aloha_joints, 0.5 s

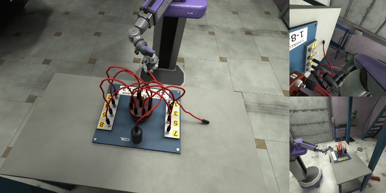R joints 26 72 18 -94 61 -4, 666 -104 181, 96 -2 -27, 2 100 1, 8, tips 17 33 122, 22 58 122, 7 54 123, -8 29 64, -17 31 56. Torso joints 715. Base. Camera 1277 -67 823, -57 -5 -82, -12 99 2
[0.461, 1.258, 0.018, -1.647, 1.064, -0.068, 0.08, 0.017, 0.033, 0.122, 0.022, 0.058, 0.122, 0.007, 0.054, 0.123, -0.008, 0.029, 0.064, -0.017, 0.031, 0.056, 0.715, 0.000, 0.000, 0.000]

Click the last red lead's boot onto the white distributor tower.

[0.331, 1.137, 0.068, -1.101, 0.847, -0.640, 0.00, 0.020, 0.071, 0.102, 0.020, 0.038, 0.114, 0.004, 0.037, 0.114, -0.008, 0.029, 0.063, -0.016, 0.031, 0.057, 0.715, 0.000, 0.000, 0.000]
